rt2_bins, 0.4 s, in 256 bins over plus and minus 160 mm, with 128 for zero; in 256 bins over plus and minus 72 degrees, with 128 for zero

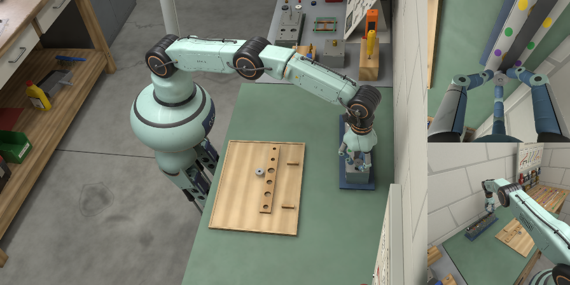R 653 -247 107, -1 0 -100, 100 1 -1, 28, tips 0 -19 147, 22 12 147, -20 12 147. Base. Camera 614 -1221 1270, -27 63 -72, 96 23 -16

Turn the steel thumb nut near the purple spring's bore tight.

0 128 129 128 128 128 112 239 128 138 122 113 120 121 143 120 120 128 128 128
